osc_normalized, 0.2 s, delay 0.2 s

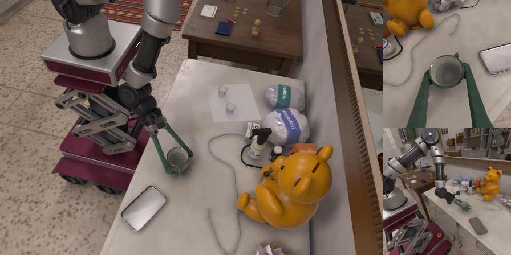R 461 -318 37, 60 -35 -72, -50 -86 -1, 73. Camera 564 -685 741, -11 58 -80, 97 24 4

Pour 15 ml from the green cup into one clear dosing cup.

[0.024, 0.148, 0.076, -0.058, 0.061, 0.123, -0.17]
